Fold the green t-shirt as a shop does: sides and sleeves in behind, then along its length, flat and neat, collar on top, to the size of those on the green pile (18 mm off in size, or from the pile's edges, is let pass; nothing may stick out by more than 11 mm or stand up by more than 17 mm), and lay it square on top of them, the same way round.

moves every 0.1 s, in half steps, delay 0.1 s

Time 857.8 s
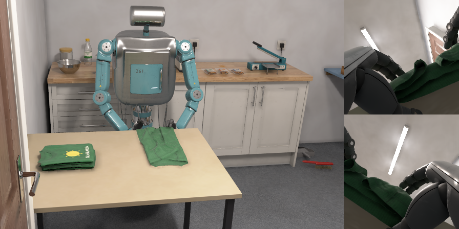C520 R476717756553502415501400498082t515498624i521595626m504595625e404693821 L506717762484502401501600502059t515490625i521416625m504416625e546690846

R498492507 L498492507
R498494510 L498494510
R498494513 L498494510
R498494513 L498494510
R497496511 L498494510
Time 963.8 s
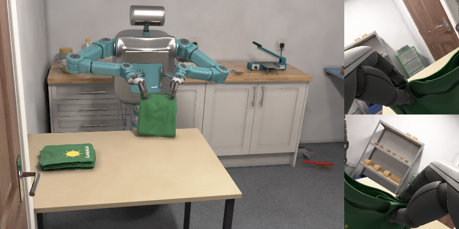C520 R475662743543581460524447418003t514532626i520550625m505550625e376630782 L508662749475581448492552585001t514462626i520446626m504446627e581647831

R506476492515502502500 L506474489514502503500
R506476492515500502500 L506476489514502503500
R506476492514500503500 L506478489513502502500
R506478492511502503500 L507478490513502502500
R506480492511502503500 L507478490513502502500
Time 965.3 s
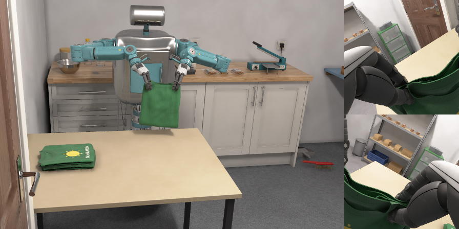C520 R479648739537591484523474406003t514532626i520549625m505550625e382617779 L511648744469591473495526596001t514462626i520446626m504446626e580632824

hold
hold
hold
hold
hold
hold
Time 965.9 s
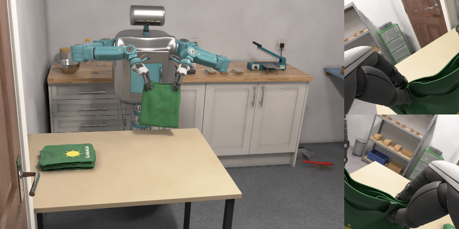C520 R479648739537591483523474406003t514532626i520549625m505550625e382617779 L511648744469591473494526596001t514462626i520446626m504446626e580632824

R501498501e500492500
R507498505503504500500e509490498 L507498502503502500500
R514496509503506500500 L515496502503504500500
R519496512503506500500 L523494504503506500500
R521494514504506499500 L524496505506508500500
R524494514506508500500 L524494505506508500500
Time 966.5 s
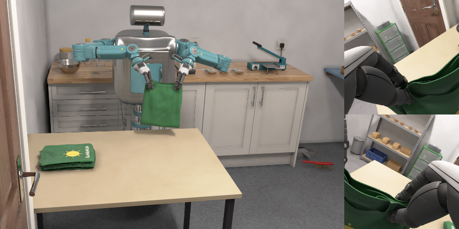C520 R482648741537592484519476405003t514532626i520549625m505550625e387615778 L515648744468592476498524597001t514462626i520446626m504446626e583631826

R525494515506510500500 L525492504506508500500
R529494517506510500500 L528492504506510500500
R530494518507510499500 L531492504507512502500e515486516
R532492520507510499500 L532492506507510502500
R532492520507512499500e545484496 L534492507506510500500
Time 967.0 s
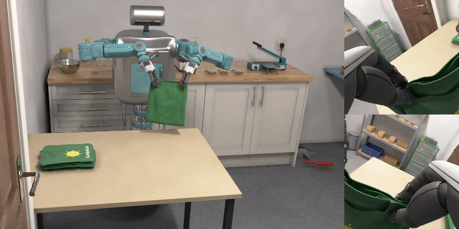C520 R489646745536592486511481402003t514532626i520549625m505550625e397613776 L522646746466593484506519598001t514462626i520446626m504446626e586629830

R535492520507512499500 L535492508507512499500
R536492521507512499500 L537492507508514500500
R537492523508512500500 L538490506508512500500
R537492523507512499500 L538492506508512500500
R539492524507512499500 L537490507507514499500
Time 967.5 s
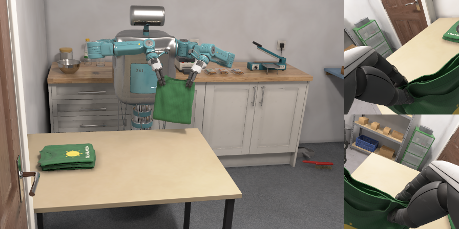C520 R498644751535593488500488401003t514532626i520549625m505550625e410610775 L531644748465593494516512598001t514462626i520446626m504446626e588627833

R540492523509514498500 L537490507509514498500
R540490523509514498500 L537490507509512498500
R540490523509512498500e551488510 L537492507508512500500
R540492523507512496500e550484513 L537492507507514499500
R539492521507512496500e550492513 L537490507509514498500
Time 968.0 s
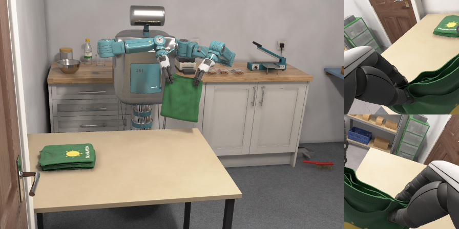C520 R509642757536593491488495401003t514532626i520549625m505550625e423608777 L541642750466594505528505596001t514462626i520446626m504446626e588625833

R537492523506512497500e549492515 L535492506509512498500
R537492523507512499500e547482519 L532492506509512498500
R537492523507512496500e544472522 L532492506507512496500
R536492521507512496500e537470523 L532490508506512497500
R533494518506510497500e539470524 L531492507506510497500
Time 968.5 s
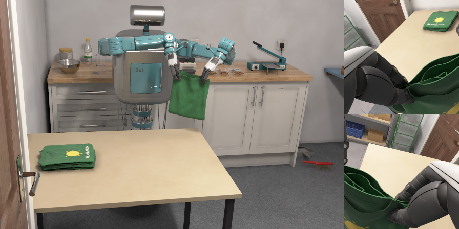C520 R519640762538592493477502403003t514532626i520549625m505550625e435603782 L550639752469594515539498592001t514462626i520446626m504446626e587623831

R532494517506510497500e537478523 L527492505507510499500
R529494517504510496500e535490520 L525494504506510497500
R528494515504508496500e533488521 L525494504506510497500
R526494514506508497500e529484522 L524494505506508497500
R524494514506508497500e525486521 L520496506506508497500
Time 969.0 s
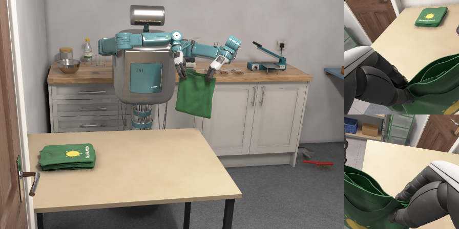C520 R527638767539592494469507405003t513532626i520549625m505550625e444598788 L557637753472593523547493588001t514462626i520446626m504446626e584619828

R522494512503506497500e525492518 L517496503503506497500
R518496511503506497500 L514494503503506497500
R510498507 L508496503
R503500503
hold
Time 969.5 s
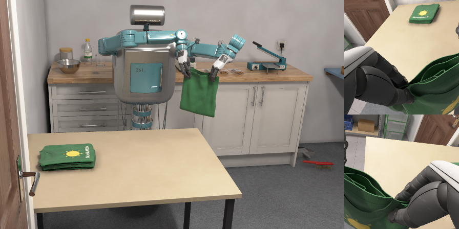C520 R531638769541591495465510407003t513532626i520549625m505550625e448597791 L561637755475593526551489585001t514462626i520446626m504446626e583618826

hold
hold
hold
hold
hold
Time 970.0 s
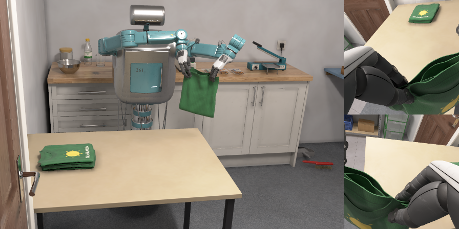C520 R531637769541591495465510407003t513532626i520549625m505550625e448597791 L561637755475593526551489585001t514462626i520446626m504446626e583618826

hold
B502500498
B507499490
B515498479
B523496467
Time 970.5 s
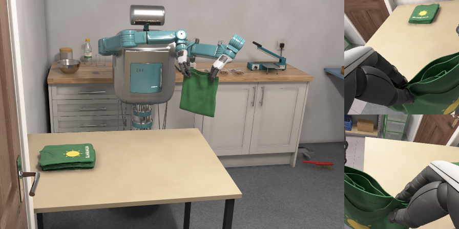C520 R529637766541591494463510408003t513532626i520549625m505550625e445597788 L559636751476593527552490585001t514462626i520446626m504446626e582618820

B531494457
B537493447
B543492439
B547490432
B550489427
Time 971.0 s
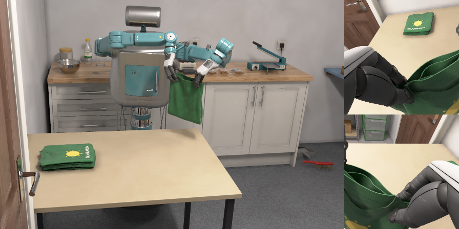C520 R506637736539591486446510416003t513532626i520549625m505550626e426597772 L532637715481593531568489573001t515462626i520446626m504446626e566618775

R499500499 B553489424
B554489423
B553488423
B551488425
B549490429
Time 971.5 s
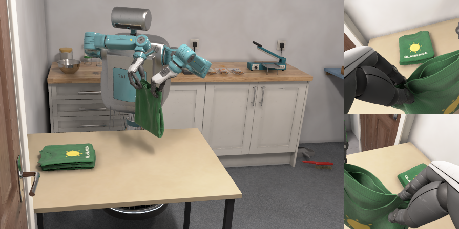C520 R460638700533591476424510435003t513532626i520549625m505551626e394597758 L479637673491593535586489550001t515462626i520446626m504446626e528618720

B545491435
B540492443
B534494451
B527495461
B519497472
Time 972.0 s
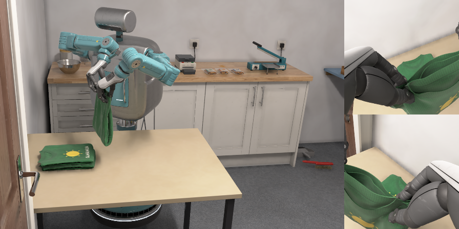C520 R418638682527591469412511454003t512532626i520549625m505551626e369597754 L431637652499593536595489530000t515462626i520446626m504446626e493618689

L504498502 B511498484
hold
hold
L501498501501500501500
hold
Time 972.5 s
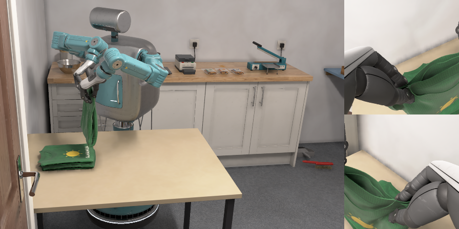C520 R411637681526591468410510457003t512532626i520549625m505551626e366597754 L422636650500593536596489526000t515462626i520446626m504446626e488618686

hold
L500500500
hold
hold
hold
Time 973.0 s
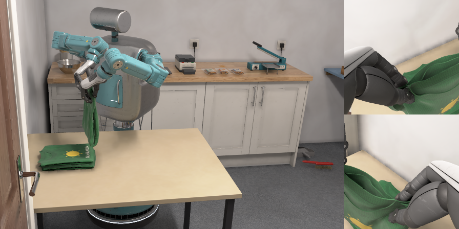C520 R411637680526591468410510457003t512532626i520549625m505551626e366597754 L422636650500593537596490526000t515462626i520446626m504446626e488618686

hold
hold
hold
hold
hold
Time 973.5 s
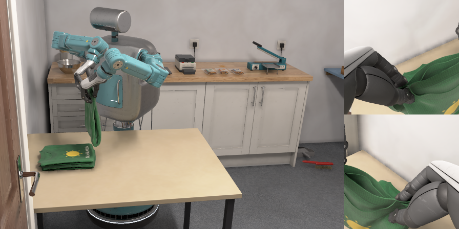C520 R411637680526591468410510457003t512532626i520549625m505551626e366597754 L422636649500593537596490526000t515462626i520446626m504446626e488618686

hold
hold
hold
hold
hold
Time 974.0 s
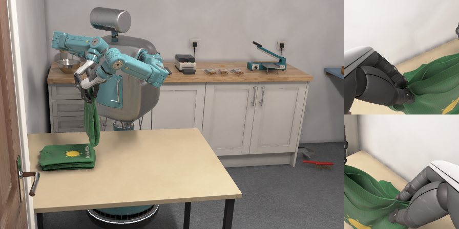C520 R411637680526591468410510457003t512532626i520549625m505551626e366597754 L422636649500593537596490526000t515462626i520446626m504446626e488618686

hold
hold
hold
hold
hold
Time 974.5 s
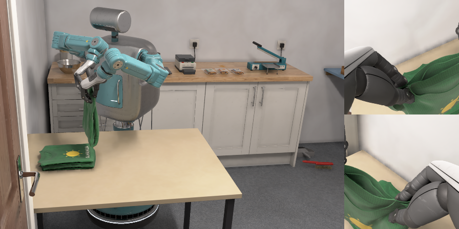C520 R411637680526591468410510457003t512532626i520549625m505551626e366597754 L422636649500593537596490526000t515462626i520446626m504446626e488618686

hold
hold
hold
R500510500e496534490 L499510499e492522497
R500526497e494584479 L499526499e482556492
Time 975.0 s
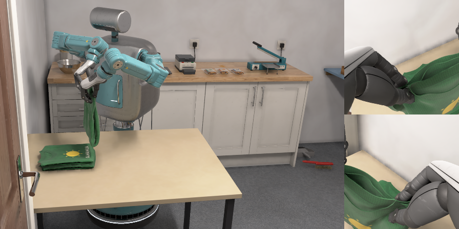C520 R411637680526591468410510457003t512532626i520549625m505551626e366600753 L422636649500593537596490526000t515462626i520446626m504446626e487619685

R499546496501500499500e495618472 L497546497501500499500e479580489
R497552497e501626472 L497552497e481586488
R500548500e509624475 L500546500e481582488
R503534503e519612480 L503534503e481572488
R503518503499500501500e526586487 L503516503e482550492
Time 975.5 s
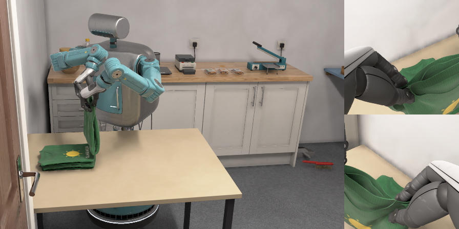C520 R411649680527591469410511457003t512532626i520549625m505551626e367630746 L422648649500593537596489527000t515462626i520446626m504446626e482640683

R500504503e520548495 Le487522498
L500496503
hold
hold
hold
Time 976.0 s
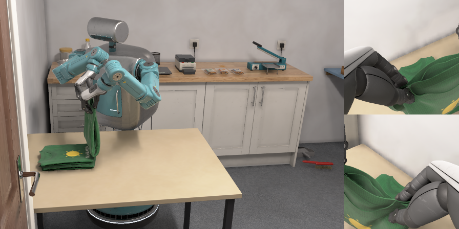C520 R411650681526591468410510457003t512532626i520549625m505551626e369636746 L422649650500593537596489526000t515462626i520446626m504446626e481642682

hold
hold
hold
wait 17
R503500500500502500500 L500500500500502500500
R507500499501504499500e503488500 L501500499499504499500
